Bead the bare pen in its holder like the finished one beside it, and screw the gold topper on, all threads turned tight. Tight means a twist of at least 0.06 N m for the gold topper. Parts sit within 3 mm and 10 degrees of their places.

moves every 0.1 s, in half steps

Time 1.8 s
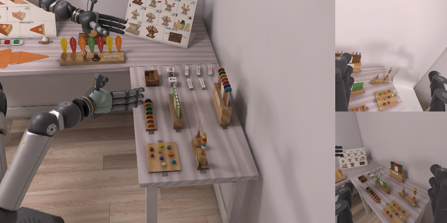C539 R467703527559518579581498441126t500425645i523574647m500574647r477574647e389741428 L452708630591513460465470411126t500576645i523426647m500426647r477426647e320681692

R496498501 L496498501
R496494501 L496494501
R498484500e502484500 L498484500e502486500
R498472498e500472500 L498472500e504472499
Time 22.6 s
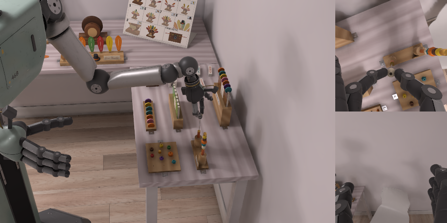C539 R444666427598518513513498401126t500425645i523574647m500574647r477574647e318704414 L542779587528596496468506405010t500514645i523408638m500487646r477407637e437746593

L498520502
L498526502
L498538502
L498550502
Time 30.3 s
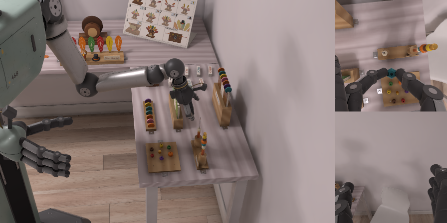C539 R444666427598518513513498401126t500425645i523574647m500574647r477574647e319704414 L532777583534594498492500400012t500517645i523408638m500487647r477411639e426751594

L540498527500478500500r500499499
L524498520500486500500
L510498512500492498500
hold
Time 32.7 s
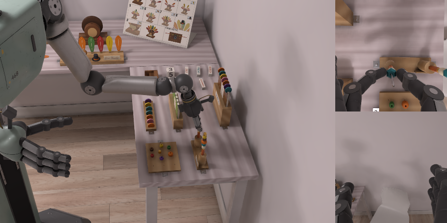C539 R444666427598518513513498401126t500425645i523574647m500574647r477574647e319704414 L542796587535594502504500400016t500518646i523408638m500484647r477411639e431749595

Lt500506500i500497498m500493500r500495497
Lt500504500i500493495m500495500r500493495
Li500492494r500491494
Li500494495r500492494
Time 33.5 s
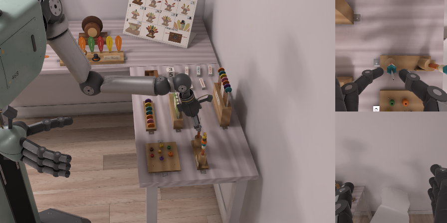C539 R444666427598518513513498401126t500425645i523574647m500574647r477574647e319704414 L539795587535594502504500400026t500523645i523401632m500479647r477398630e430750595

L433502488500510500500t500503500m500497499
L423516478500518500500i500497497r500499499
L415534469502526502500t500502500e423522500
L417544461502532502500m500499500e424518498
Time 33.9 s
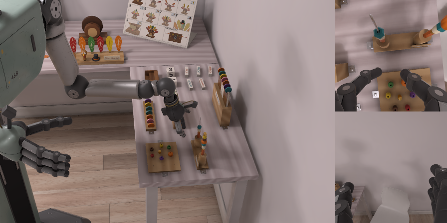C539 R444666427598518513513498401126t500425645i523574647m500574647r477574647e318704414 L522800581534594498489502401031t500525645i523398629m500477646r477398629e415755595

L419546460502534500500e426514496
L428542465500530500500
L444532474500522500500
L464520482500516500500
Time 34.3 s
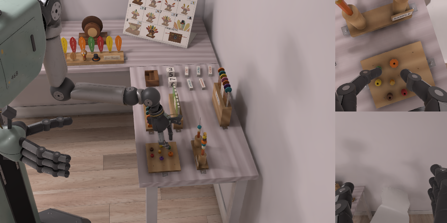C539 R444666427598518513513498401126t500425645i523574647m500574647r477574647e319704414 L509808574533594492470503405031t500525645i523397629m500476646r477397629e401757595

L482510493
L494504499
hold
hold
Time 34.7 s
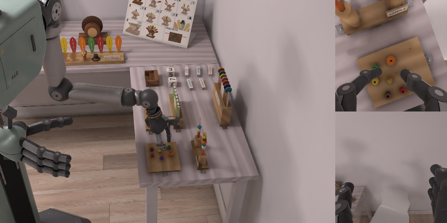C539 R444666427598518513513498401126t500425645i523574647m500574647r477574647e319704414 L507809573533594491467503406031t500525645i523397629m500476646r477397629e399757594

L506518501
L512536500
L514540499
L514538497
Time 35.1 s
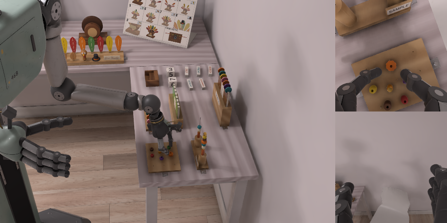C539 R444666427598518513513498401126t500425645i523574647m500574647r477574647e319704414 L510816572533594491467503405031t500525645i523397629m500476646r477397629e401757594

L512532498
L508528500t500498500m500501500
L504516501500500500500t500495500m500504500
L500506502
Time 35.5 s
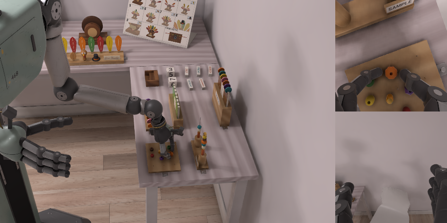C539 R444666427598518513513498401126t500425645i523574647m500574647r477574647e319704414 L512821572533594491467503406027t500523645i523397629m500478646r477397629e404757594

L500502502t500495500m500504500
Lt500495500m500504500
L500500502t500495500m500504500
Lt500495500m500504500
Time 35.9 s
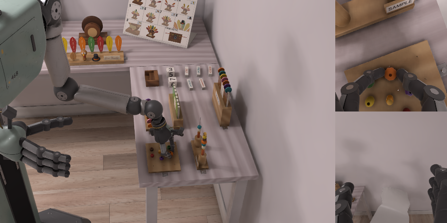C539 R444666427598518513513498401126t500425645i523574647m500574647r477574647e319704414 L512822572533594492467503406018t500518645i523397629m500482647r477397629e404757594

Lt500499500m500501500
Lt500497499i500502502m500505498r500502502
L498496502t500495498i500506505m500508497r500506505
L498482502
L501464504t500494498i500506505m500508498r500506505
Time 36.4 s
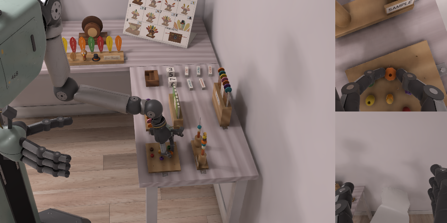C539 R444666427598518513513498401126t500425645i523574647m500574647r477574647e319704414 L512820572533594492467503406016t500517645i523402633m500483646r477402633e404757594

L506452509500498500500i500506505r500506505
L511446516500494500500i500507505r500506505
L524440530500488500500i500507505r500507505
L536434542500484500500m500508497r500503502
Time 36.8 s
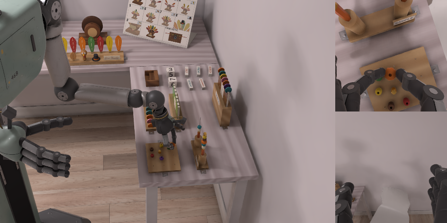C539 R444666427598518513513498401126t500425645i523574647m500574647r477574647e319704414 L515809575533594493472503404016t500517645i523409638m500483647r477408638e406756594

L545428544500484500500i500505503
L551420541500482500500i500503502r500501500
L555420534500480500500
L558420528500480500500i500502501r500503502
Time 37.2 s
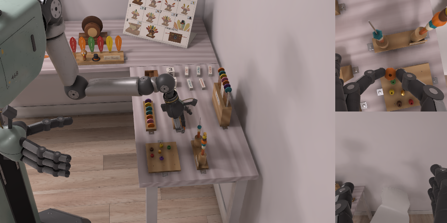C539 R444666427598518513513498401126t500425645i523574647m500574647r477574647e319704414 L526793584534594498485503401016t500517645i523413641m500483646r477411640e417754595

L557424522500482500500i500501500r500505503
L552434517500484500500
L541450511500488500500i500502501r500502501
L526468507500492500500i500503502r500502501
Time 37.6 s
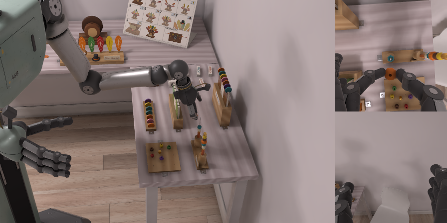C539 R444666427598518513513498401126t500425645i523574647m500574647r477574647e319704414 L537779587534594501497503400016t500517645i523415641m500483646r477415642e430749597

L513482506
hold
hold
hold
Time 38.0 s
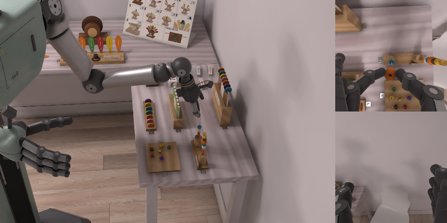C539 R444666427598518513513498401126t500425645i523574647m500574647r477574647e318704414 L539777588534594502499503400016t500517645i523417643m500483646r477416643e432748597

L508502500
L516506499
L516508501
L511512502
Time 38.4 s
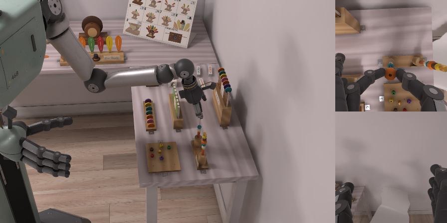C539 R444666427598518513513498401126t500425645i523574647m500574647r477574647e318704414 L542778587534594502499503400016t500517645i523417643m500483646r477416643e434747597

L504512501
L498516502
L498520502
L498526502
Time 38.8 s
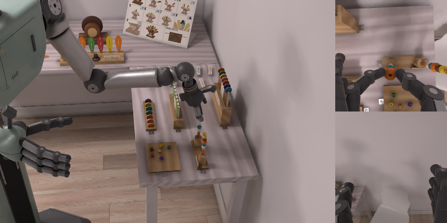C539 R444666427598518513513498401126t500425645i523574647m500574647r477574647e318704414 L542782587534594502499503400016t500517645i523417643m500483646r477416643e434748596

L498534500
L498542502
L498538502
L498528502t500496499i500500499m500506498r500501500
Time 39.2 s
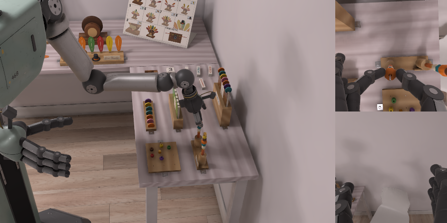C539 R444666427598518513513498401126t500425645i523574647m500574647r477574647e318704414 L542790587534594502499503400016t500517645i523417643m500483646r477416643e433748596

L498516502t500499500i500500499m500502500
Lt500501500i500499500m500499500r500499500
Li500499500r500499500
Lt500501500m500499500
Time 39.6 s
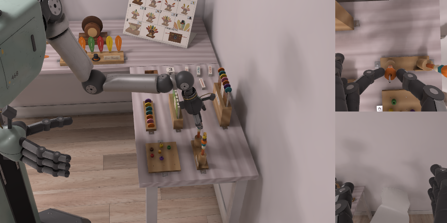C539 R444666427598518513513498401126t500425645i523574647m500574647r477574647e318704414 L542792587534594502499503400019t500518645i523417643m500482647r477416643e432748595

L498500502t500501500m500499500
Lt500503500m500497500
Lt500507500i500494496m500495500r500494496
Lt500506500i500487492r500489493
Li500487491m500498500r500488492
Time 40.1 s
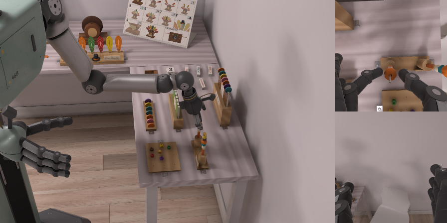C539 R444666427598518513513498401126t500425645i523574647m500574647r477574647e318704414 L542792587534594502499503400028t500523645i523412640m500478647r477411640e432748595

L494498503i500488491r500488491
L480494502i500492493r500491493
L466492502i500494495r500494495
L474492503r500497497e483508515
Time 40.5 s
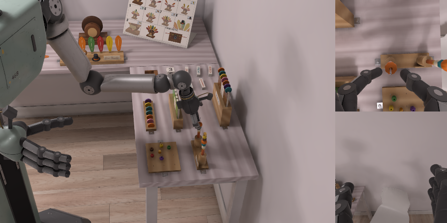C539 R444666427598518513513498401126t500425645i523574647m500574647r477574647e318704414 L538791587534594502499503400030t500525645i523400631m500477647r477398630e429750596

Lr500499499e497500519
Li500499499r500497497
Le508496511
hold
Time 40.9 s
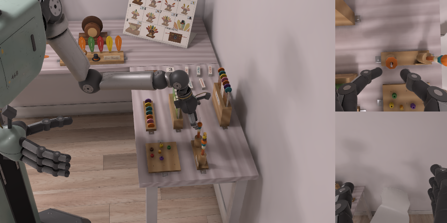C539 R444666427598518513513498401126t500425645i523574647m500574647r477574647e318704414 L537791587534594502499503400030t500525645i523398629m500477647r477400631e429750600

Le511494514
L490498502t500499500m500501500r500498498
L466500502500506500500t500495499i500502502m500506499r500499499
L441506499500514502500t500498500i500499500m500502500r500498498
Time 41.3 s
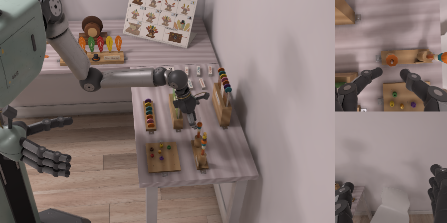C539 R444666427598518513513498401126t500425645i523574647m500574647r477574647e318704414 L535791587534594502497503400028t500524645i523398629m500478647r477400632e427750601

L428516497498524502500t500496499i500501501m500505499r500498498e444522484
L424526496498532502500t500501500i500500499m500499500r500496496
L422532496498534502500t500501500i500499499
L426530496498534502500t500501500r500496496
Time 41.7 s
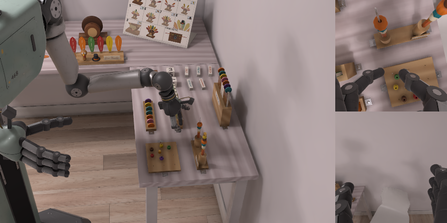C539 R444666427598518513513498401126t500425645i523574647m500574647r477574647e318704414 L519796586532594494476502403024t500522645i523401632m500480646r477400632e414755596

L426530496498534502500
L426530496498532500500
L424532496498532502500i500498498
L426530496500532502500e460500471
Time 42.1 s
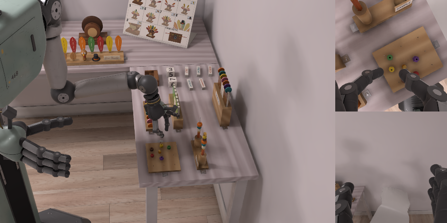C539 R444666427598518513513498401126t500425645i523574647m500574647r477574647e319704414 L502803584529595486453502412025t500523645i523398630m500480646r477400632e401757588

L432528495500530502500e469500477
L442524497498526502500e475498476
L457518498498520502500e484496479
L469512500498514502500e492498491
